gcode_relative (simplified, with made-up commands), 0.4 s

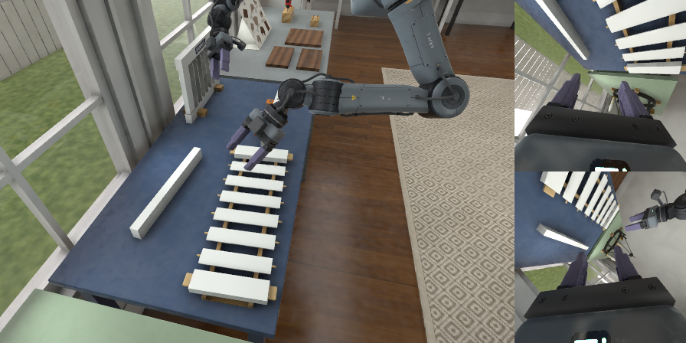R 487 173 309, -21 83 -52, -69 26 68, 50. L 332 521 246, 57 42 -70, -75 62 -24, 70. Base. Camera 167 1115 767, 14 -71 -68, -98 -20 0

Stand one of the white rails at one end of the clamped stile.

T1 G91 G1 X0.1 Y0.0 Z-33.1
T2 G91 G1 X0.0 Y0.2 Z-33.2
